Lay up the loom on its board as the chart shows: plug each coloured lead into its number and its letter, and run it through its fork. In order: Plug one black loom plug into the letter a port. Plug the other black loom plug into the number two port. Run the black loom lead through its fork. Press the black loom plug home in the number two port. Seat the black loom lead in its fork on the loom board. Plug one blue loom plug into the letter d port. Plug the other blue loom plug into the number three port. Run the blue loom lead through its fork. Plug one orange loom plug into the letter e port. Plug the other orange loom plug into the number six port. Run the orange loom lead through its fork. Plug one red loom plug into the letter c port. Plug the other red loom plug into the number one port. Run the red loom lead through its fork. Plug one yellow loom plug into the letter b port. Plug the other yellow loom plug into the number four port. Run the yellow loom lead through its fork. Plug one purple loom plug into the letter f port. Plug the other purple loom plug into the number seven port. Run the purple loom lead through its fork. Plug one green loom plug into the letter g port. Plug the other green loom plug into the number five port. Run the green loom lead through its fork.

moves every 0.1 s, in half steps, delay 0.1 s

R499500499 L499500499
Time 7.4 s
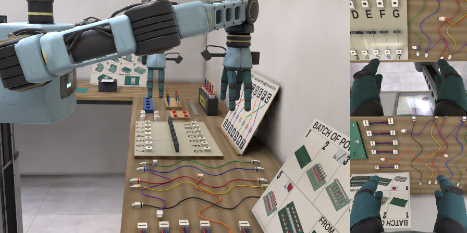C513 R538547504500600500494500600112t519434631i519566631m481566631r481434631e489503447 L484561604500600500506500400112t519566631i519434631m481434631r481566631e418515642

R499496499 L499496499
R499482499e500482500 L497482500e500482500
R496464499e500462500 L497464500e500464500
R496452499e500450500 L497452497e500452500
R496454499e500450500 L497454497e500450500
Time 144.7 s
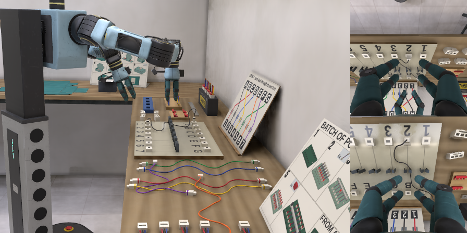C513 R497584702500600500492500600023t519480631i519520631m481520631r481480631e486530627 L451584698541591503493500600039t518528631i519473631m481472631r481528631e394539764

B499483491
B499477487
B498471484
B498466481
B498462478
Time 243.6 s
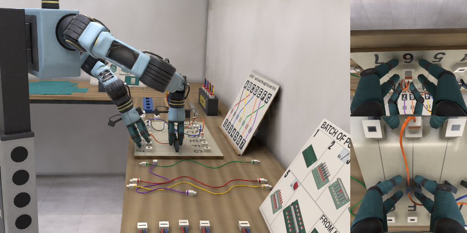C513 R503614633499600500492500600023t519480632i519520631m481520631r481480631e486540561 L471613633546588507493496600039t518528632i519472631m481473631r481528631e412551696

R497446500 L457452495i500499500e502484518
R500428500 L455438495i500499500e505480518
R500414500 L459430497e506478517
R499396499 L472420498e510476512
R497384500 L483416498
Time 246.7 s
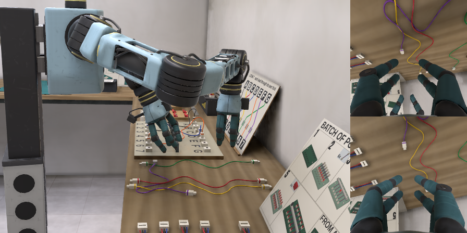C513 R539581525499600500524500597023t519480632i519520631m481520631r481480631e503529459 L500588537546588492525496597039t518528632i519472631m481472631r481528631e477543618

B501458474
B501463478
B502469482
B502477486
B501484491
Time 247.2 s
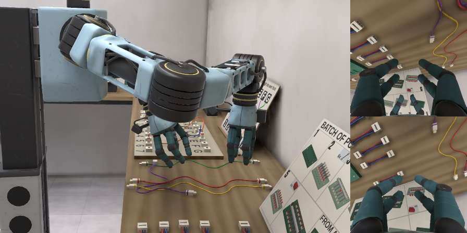C513 R543581493499600500533500594023t519480632i519520631m481520631r481480631e501529430 L505588508545588488534496594039t518528632i519472631m481472631r481528631e490543591

L497500506499500499500 B500492495
hold
hold
hold
hold
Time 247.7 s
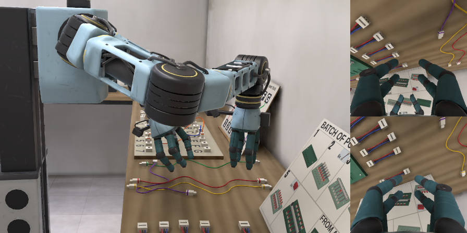C513 R543581487500600500534500594023t519480632i519520631m481520631r481480631e500529425 L505588503545588486536496593039t518528632i519472631m481472631r481528631e492543586

hold
hold
hold
hold
hold
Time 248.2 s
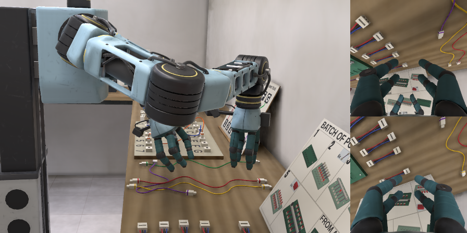C513 R543581487499600500535500594023t519480632i519520631m481520631r481480631e500529425 L506588503545588486536496593039t518528632i519472631m481472631r481528631e492543586

R494500492 L507502510508512497500t500494499i500504500m500505500r500495500
R491500480 L519504524517528494500
R488498464 L536508543531552488500t500494500i500504500r500495500
R486498451 L549510555541570483500t500496500i500504500m500504500r500495500
R485496444 L560510565549582483500i500504500m500504500r500496500
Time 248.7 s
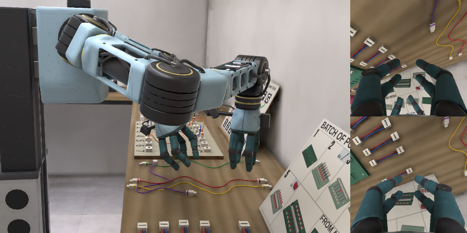C513 R542580483500600500535500594023t519480632i519520631m481520631r481480631e498529422 L510589508547588488553483583029t518521631i519476631m481477631r481523631e493540589

R482498441 L562510568552586483500t501500500i500502500m500501500r500499500
R480496440 L564510569555586483500t500496499i500505499m500505499r500494498
R482496438 L565510571556586482500t500499500i500502500m500501500r500499500
R482496438 L564510572558586483500t500497499i500504499m500504499r500495499
R483498440 L564512572559584484500t500502501i500500501m500499501r500501501
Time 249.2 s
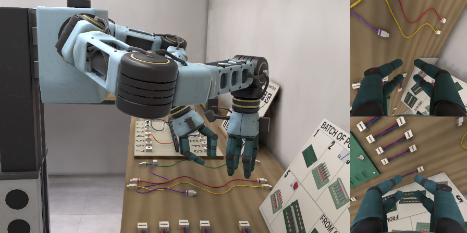C513 R539579469500600500534500594023t519480632i519520631m481520631r481480631e488524414 L524591523551585491585451521021t519518631i519481630m481481630r481518630e496525600

R483498440 L564512572559584487500
R482496438 L564512569559584487500
R482496438 L564510569559584487500
R482496438 L564510569562584487500r500501500e497442506
R483498440 L562510571562582487500e497444500
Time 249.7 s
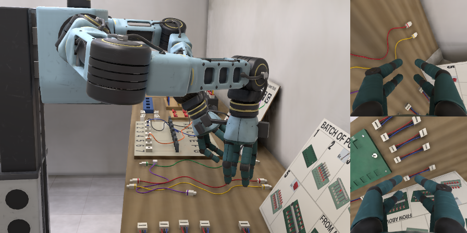C513 R536579455500600500534500594023t519480632i519520631m481520631r481480631e478518407 L539593538555583494568451445023t519520631i519480631m481480631r481519631e496512607

R482498438 L564510569563582489500
R482498438 L562510571565580490500
R482496441 L560514568563578489500
R485496452 L548532560555564483500
R489498465 L534552549542546476500
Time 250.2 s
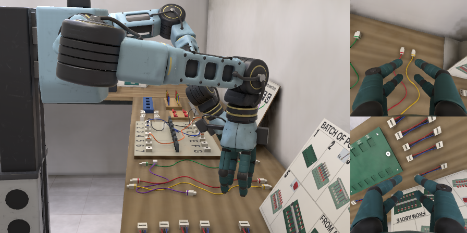C513 R532578442500600500534500594023t519480632i519520631m481520631r481480631e468511404 L553596553560580498516486402023t519520631i519480631m481480631r481519631e495501606

R494500480 L515562531525526474500
L502558516511512474500
L496540504
L494520500498500490500
hold
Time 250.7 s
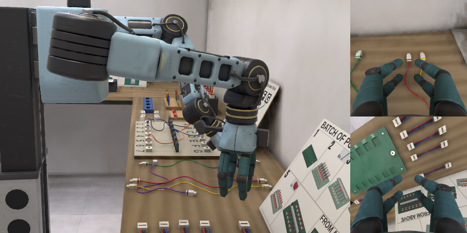C513 R532578438499600500535500594023t519480632i519520631m481520631r481480631e465509403 L557606559572570500499501400023t519520631i519480631m481480631r481519631e497510604

hold
hold
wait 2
Re501500501 L510506498500496492500e499526504
L525514499501492482500e497556503
L547526497501488467500e493594496
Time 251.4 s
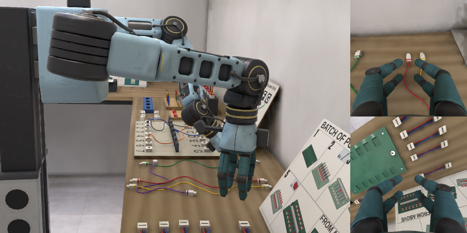C513 R532578438499600500535500594023t519480632i519520631m481520631r481480631e465509403 L557607558573568500500500400023t519520631i519480631m481480631r481519631e496512605

L559536499502484458500e485616483
R497500500 L557542499502484458500e480616472
L544544500502488466500e479598464
L524538501501494479500e482568472
L510530501e485544483
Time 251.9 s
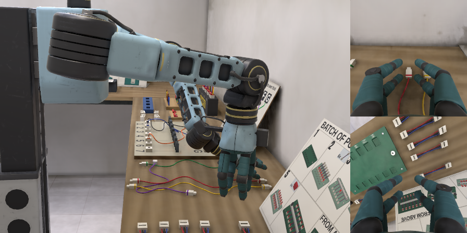C513 R532578438499600500535500594023t519480632i519520631m481520631r481480631e465509403 L569614558587548509510500401023t519520631i519480631m481480631r481519631e494534600

L501518501e491522495
Le496512499
hold
hold
hold
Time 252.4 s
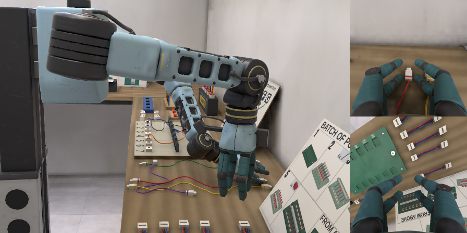C513 R531578438499600500535500594023t519480632i519520631m481520631r481480631e465509403 L571617558589544510511500401023t519520631i519480631m481480631r481519631e492540599

Lt500494500i500506500m500506500r500495500
hold
Lt500494500i500506500m500506500r500495500
Lt500494500i500506500m500506500r500495500
Lt500494500i500506500m500504500r500497500
Lt500494500i500506500m500501500r500500499
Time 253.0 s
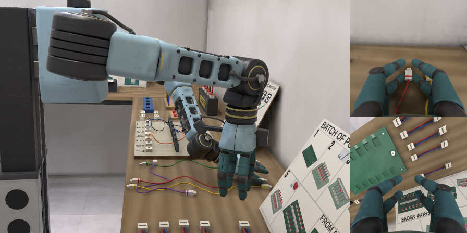C513 R531577438499600500535500594023t519480632i519520631m481520631r481480631e465509403 L571617558589544510511500401009t519512632i519487631m481485632r481515631e492540599

Lt500494500i500506500m500501499
Lt500498499i500502499m500504498r500497499
Lt500494496i500510495m500514494r500487495
Lt500486491i500522487m500526487r500474488
Lt500484490i500525484m500529484r500471485
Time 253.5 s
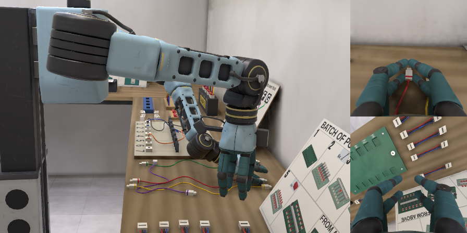C513 R531578438499600500535500594023t519480632i519520631m481520631r481480631e465509403 L571617558589544510511500401000t519506631i519493631m481487631r481515631e492540599

Lt500491496i500515492m500520492r500481492
Lt500499499i500505497m500510496r500491497
Lt500501500i500501499m500507498r500494498
L499492501493498502500t500501500i500500499m500506498r500494498
L499478504483494503500t500502501i500498500m500505499r500494499
R496502504 L499454507465488508500t500504501i500496501m500504499r500495499
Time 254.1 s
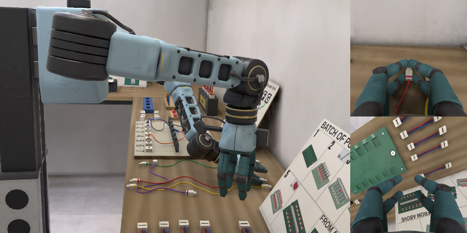C513 R531578438499600500535500594023t519480632i519520631m481520631r481480631e465509403 L571617558589544510511499401000t519507630i519493630m481487632r481515631e492540599

R495502509 L496430513447480513500t500504501m500503499r500495500
R487504529500498503500 L489422517433474519500m500504499r500494499
R477510559500496508500 L474434522424468522500m500505498
R467514587502494513500 L460454525421464524500m500506498r500493498
R459518607502492516500 L448470528421462527500m500507498r500492498
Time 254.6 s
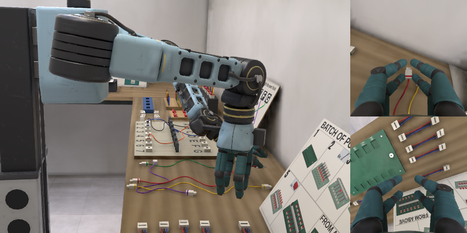C513 R530578443498600500534501594023t519480632i519520631m481520631r481480631e467510403 L569604561583556503528464411005t519511631i519489631m481486632r481514632e491531613

R455520617502490516500 L444478530424458530500t500499500i500501500m500508498r500491497
R453522621502490516500 L441482530426456531500m500509498r500491497
R453522621503492517500e573552536 L440484528430452533500m500510497r500490497
R453522621503492517500 L440484528433450536500r500490496
R453520621503490517500 L440484528434448540500m500511496r500489496
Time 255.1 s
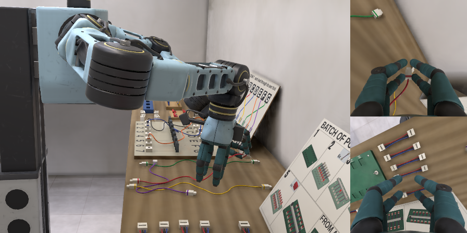C513 R520582467486599501527503596023t519480632i519520631m481520631r481480631e480521408 L557599567570571491562434457004t519510631i519490631m481486633r481514633e480529630

R452520623503490517500 L440484528436446541500m500512495r500488495
R452522623505492515500 L438486530440444542500
R452522623505492515500 L438486530444442544500m500513495r500487495
R452522620506492517500 L438486530447440546500m500514494
R453520621506492517500 L440486528450440549500r500486494
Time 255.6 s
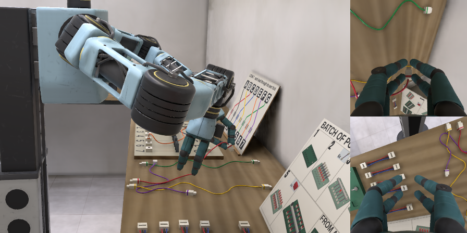C513 R510587494473596501520505598023t519480632i519520631m481520631r481480631e496534423 L543596573552583480585450517003t519510631i519490631m481486632r481513632e469528641

R453522621506492517500e549544599 L441488527454440548500m500515494
R453522624506492517500 L444488524460444548500m500515493r500485493
R452522626506492517500 L455492518468454539500m500516493r500484493
R449524631506492517500 L471494511481470526500m500517493
R449524634507492518500 L483498506490484516500m500517492r500483493
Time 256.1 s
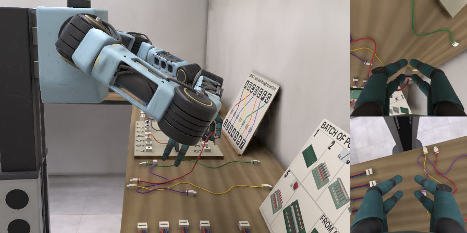C513 R499591522460592501513504599023t519480632i519520631m481520631r481480631e507544446 L531592578534589470577492563003t519510631i519490631m481486632r481513632e460526647

R448526636507492518500 Lm500518492r500483492
R455536620510492521500 Lr500482492
R464554590511494527500 Lm500519492
R479566551508498530500 Lm500520491r500481491
R492566517505500527500
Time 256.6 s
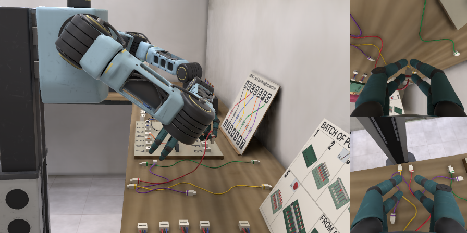C513 R489598549445584502506502600023t519480632i519520631m481520631r481480631e507552472 L529592579530590468572500569003t519510631i519490631m481487632r481513632e459525648

R500552500505502518500 Lm500521490r500480491
R500530494504502510500
Lm500522490r500479490
R500504497 Lm500522489
R501502499500500500500 Lm500523489r500478489
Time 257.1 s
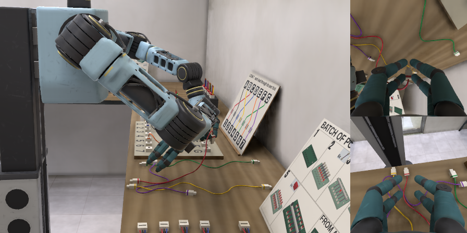C513 R487607551434575504506500600023t519480632i519520631m481520631r481480631e504557476 L529592579530590468573500569003t519510631i519490631m481487632r481513632e459525648

hold
R499502499 Lm500524488r500477489
hold
Lm500525488r500476488
R498502496 L498500496m500525487
Lm500526487r500475487
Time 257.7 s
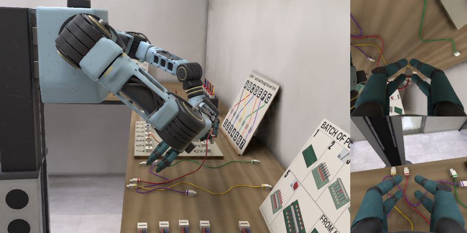C513 R488607551434575504506500600023t519480632i519520631m481520631r481480631e504557476 L529592579530590468573500569003t519510631i519490631m481487632r481513632e459525648

hold
Lm500527486r500474487
hold
Lm500528485r500473486
R496502499
R486508498500500508500 Lm500529485r500472486
R472514498500498520500 Lm500529484r500472485
R450524500502498535500 Lm500530484r500471485
